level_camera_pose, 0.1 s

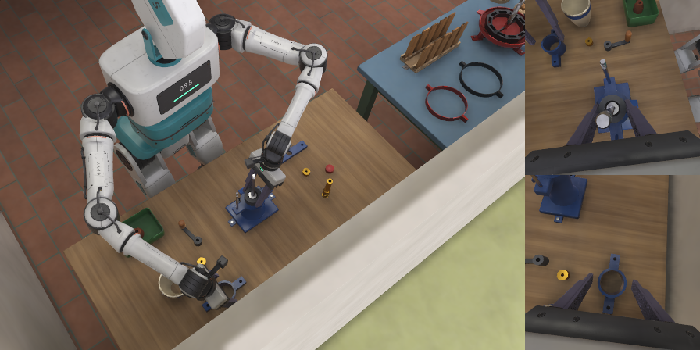R -59 1488 428, 27 94 21, 61 0 -79, 90. L 28 1440 732, -27 94 -20, -60 -1 80, 58. Base. Camera 1546, 4 87 49, 100 -4 0
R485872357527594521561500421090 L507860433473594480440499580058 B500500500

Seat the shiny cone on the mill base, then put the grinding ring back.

R486879357527594521561500421090 L507861433473594480440499580048
